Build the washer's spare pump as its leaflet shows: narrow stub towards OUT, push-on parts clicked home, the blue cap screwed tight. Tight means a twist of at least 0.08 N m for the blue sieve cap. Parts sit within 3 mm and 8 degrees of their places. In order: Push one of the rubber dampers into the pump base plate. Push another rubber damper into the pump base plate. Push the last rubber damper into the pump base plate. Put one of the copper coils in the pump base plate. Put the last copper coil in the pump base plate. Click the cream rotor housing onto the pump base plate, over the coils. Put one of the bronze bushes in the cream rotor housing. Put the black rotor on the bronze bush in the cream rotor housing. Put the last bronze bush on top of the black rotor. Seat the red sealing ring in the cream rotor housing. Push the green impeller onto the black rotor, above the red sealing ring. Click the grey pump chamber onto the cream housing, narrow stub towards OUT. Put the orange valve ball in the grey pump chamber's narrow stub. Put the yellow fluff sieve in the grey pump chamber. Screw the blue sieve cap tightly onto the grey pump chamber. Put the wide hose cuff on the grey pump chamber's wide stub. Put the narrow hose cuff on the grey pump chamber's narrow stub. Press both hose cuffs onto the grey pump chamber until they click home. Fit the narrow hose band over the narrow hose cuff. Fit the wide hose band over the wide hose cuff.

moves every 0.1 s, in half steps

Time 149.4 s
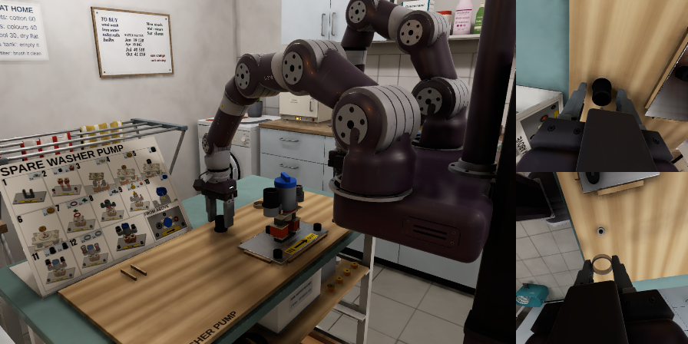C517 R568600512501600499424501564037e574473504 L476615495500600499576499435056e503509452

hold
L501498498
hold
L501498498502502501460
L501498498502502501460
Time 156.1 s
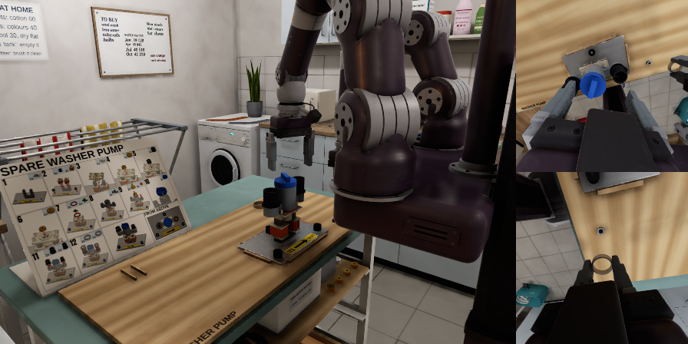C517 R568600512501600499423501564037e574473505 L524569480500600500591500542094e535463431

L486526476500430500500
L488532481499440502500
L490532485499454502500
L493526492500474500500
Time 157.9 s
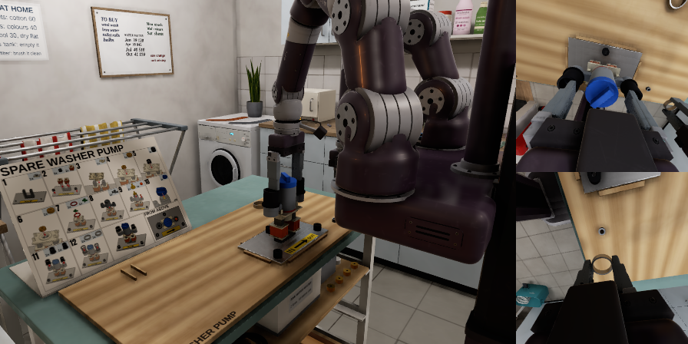C517 R568600512501600499423501564037e574473505 L521579477499600500565501576093e533467435

hold
hold
L501526498497502501500
L499526497501502498500
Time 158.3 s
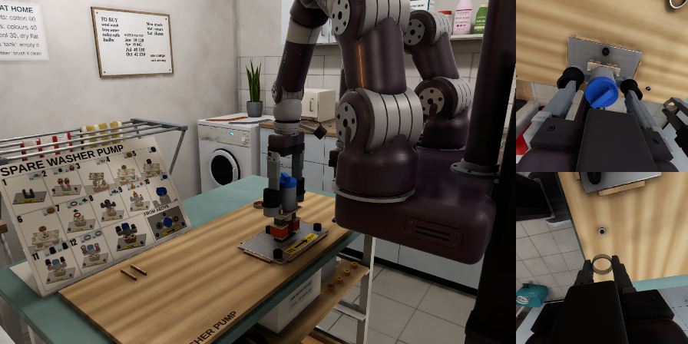C517 R568600512501600499423501564037e574473505 L521579477499600500565501576093e532467435

L499526497502500497500
L501526498505500496500
L501526498
hold
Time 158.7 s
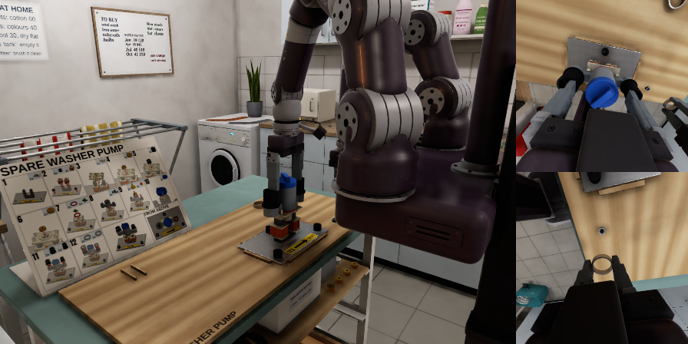C517 R568600512500600499424501564037e574473505 L521579477499600501565500576094e532467435

L501520498502502497500
L501514498501502498500
L501510498500500500500
L501506498
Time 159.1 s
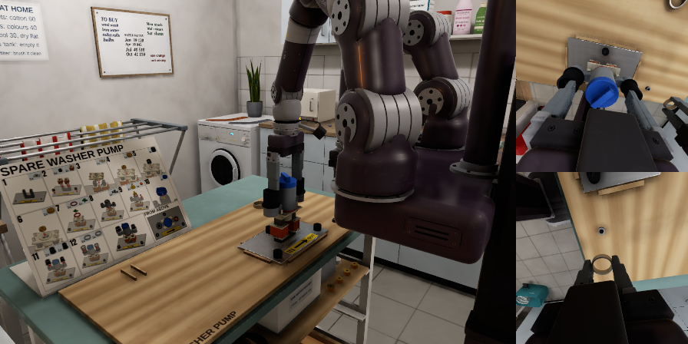C517 R568600512501600499424501564037e574473504 L521579477499600500565501576094e532467435

L502506497500502500500
hold
hold
L501498498
L501492498500506500500
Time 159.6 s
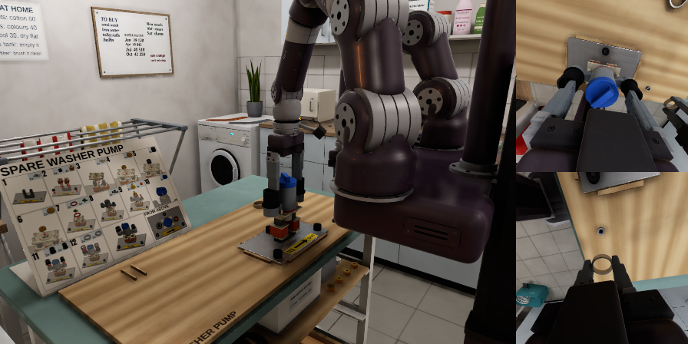C517 R568600512501600499424501564037e574473504 L521579477499600500565501576094e532467435

L501488498500530500500
L502488497500556500500
L502490497500570500500
L501494498500570500500
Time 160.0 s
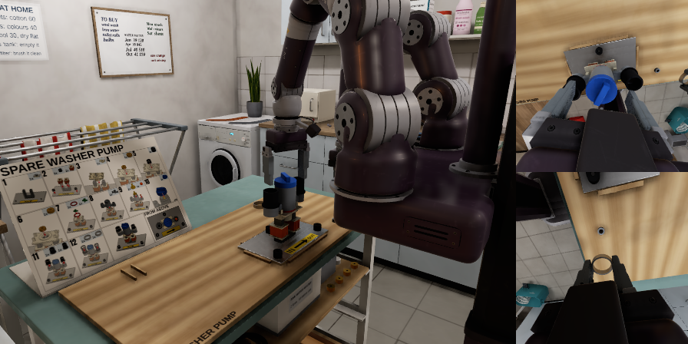C517 R568600512501600499424501564037e574473504 L521577477499600500591501542094e533466433

L499498497500554500500
L499500497500534500500
L501500498500516500500
hold
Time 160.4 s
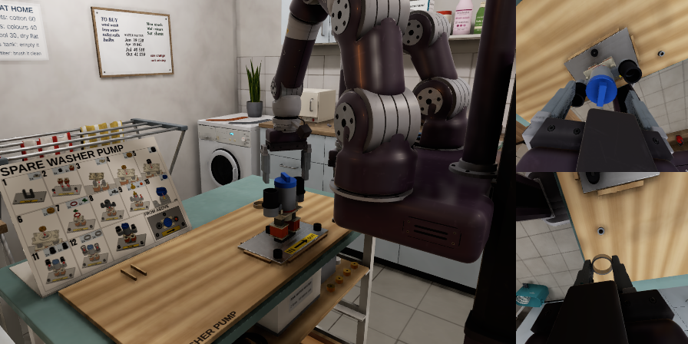C517 R568600512501600499424501564037e574473504 L521577477500600500598500520094e533466433

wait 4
L500500496
hold
hold
hold
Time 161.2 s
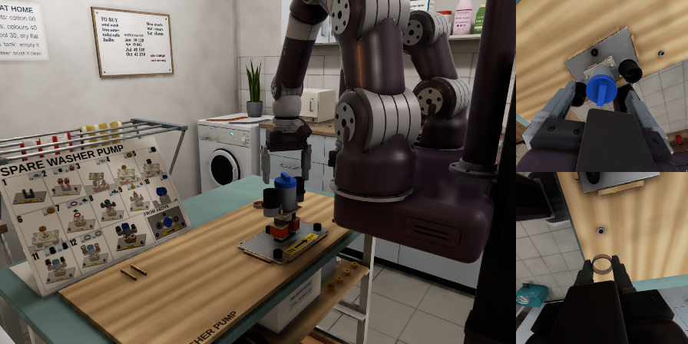C517 R568600512501600499424501564037e574473504 L521577476500600500598501520094e533466433

L499512497500500500467
L498528499
L500540500
L501544498
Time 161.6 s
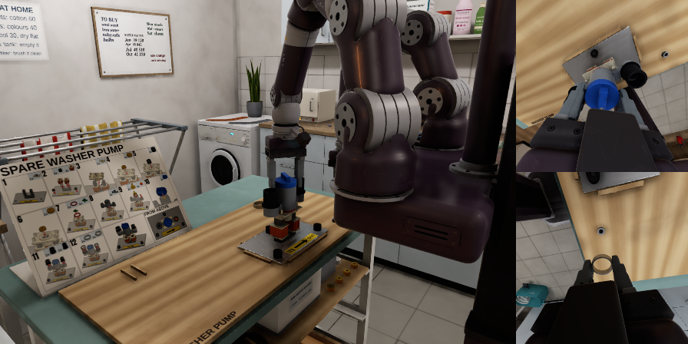C517 R568600512501600499424501564037e574473504 L521582477500600499598500520061e532469437

L502540497
L502530497
L501518498
L500510496
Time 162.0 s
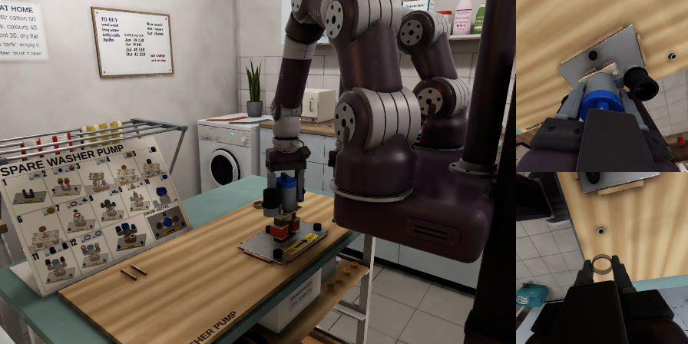C517 R568600512501600499423501564037e574473504 L521590477500600499598500520061e531473440

L499504497
hold
hold
L499502497500500500487
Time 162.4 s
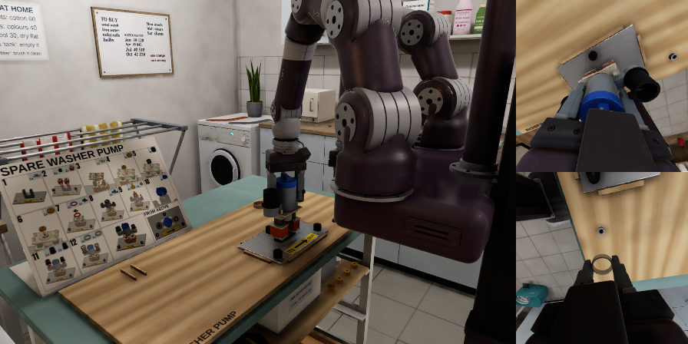C517 R568600512501600499424501564037e574473505 L521590477500600500598500520061e530474440

hold
hold
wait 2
L500498496
L500496496
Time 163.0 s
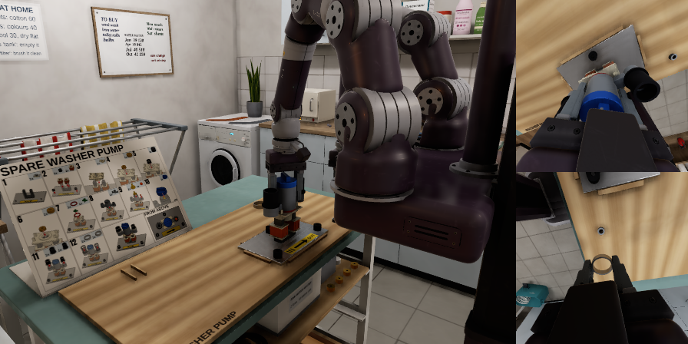C517 R568600512501600499424501564037e574473505 L521590477500600500598500520058e530474440

L500494496
hold
L500492496
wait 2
L500496496
L500498496
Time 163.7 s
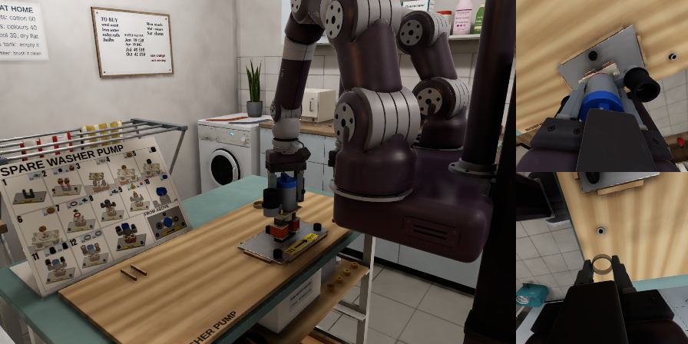C517 R568600512501600499424501564037e574473504 L521590477500600500598500520058e531473440

L500500496
hold
hold
L500500496500500500510
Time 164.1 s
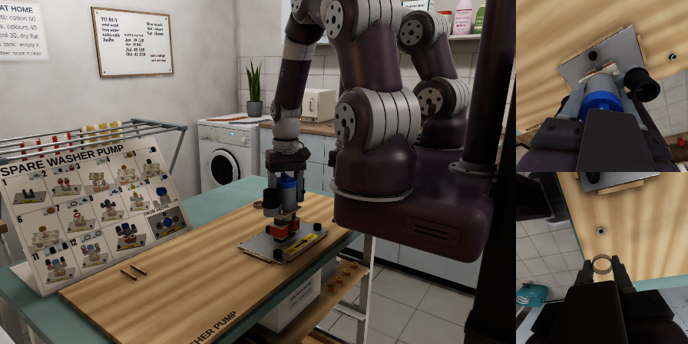C517 R568600512501600499424501564037e574473504 L521590477500600500598500520059e530474440

L500500496500500500505
hold
hold
L501490498
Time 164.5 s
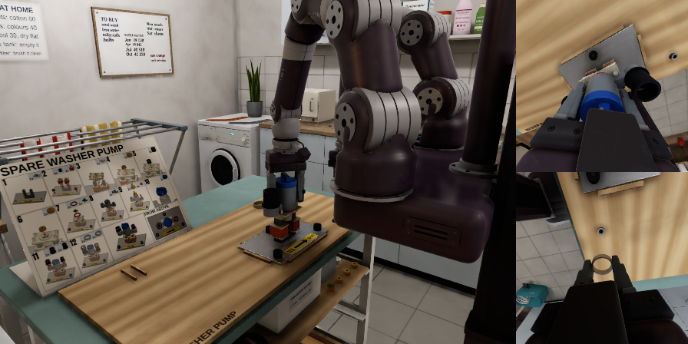C517 R568600512501600499424501564037e574473504 L521590476500600499598500520063e530474440

L501472498
L501450498
L501436498
R488484489 L501428498
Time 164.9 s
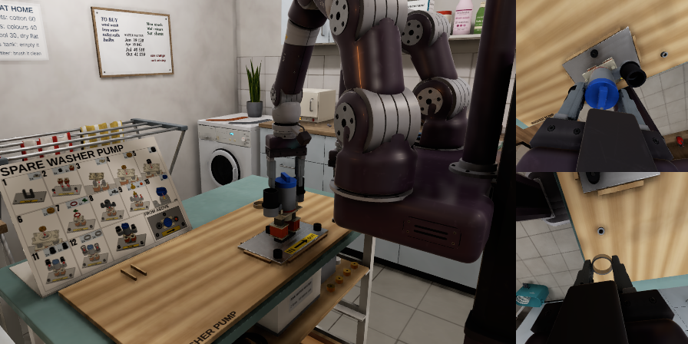C517 R567600512501600499424501565037e574473504 L521579476500600500598500520063e532468435

R466456474 L499426497
R451438465 L487436479
R444432461 L463452447
R442434460 L446468426
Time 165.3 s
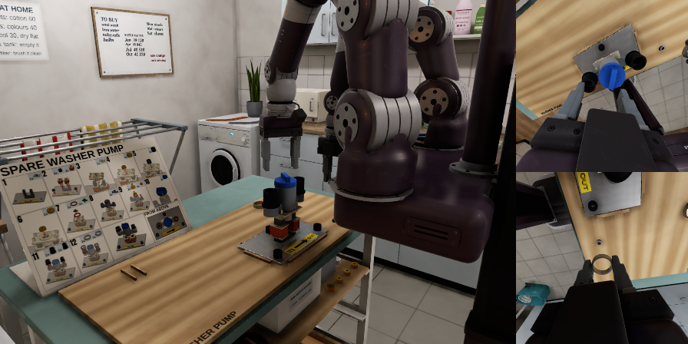C517 R557587505501600500423501564037e573464493 L515566470500600500598500520063e533460425

R442436460 L439482417
R442436460 L440498415
R442438460 L440512415
R439456458499500502500e505488480 L441522418e477508468
